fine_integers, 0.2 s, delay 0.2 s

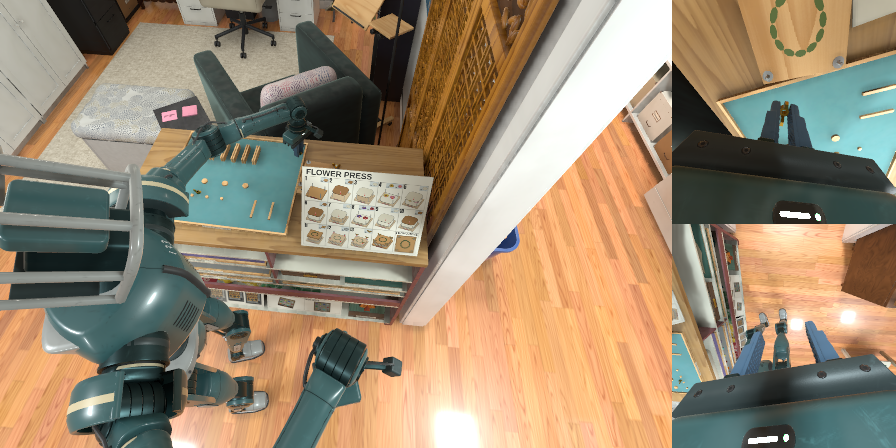R 421 -245 1243, 0 0 -100, -1 -100 0, 58. L 450 592 989, -5 2 -100, -75 -66 2, 12. Base. Camera 388 -328 1952, 12 51 -85, 98 -21 1
42098,-24496,124269,-31381,175,-59,5788,45017,59229,98866,28554,-12980,-774,1210,0,0,0

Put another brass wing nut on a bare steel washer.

42100,-24497,124258,-31379,173,-50,5788,47698,60068,97386,30550,-7501,-11,867,22,-5,0
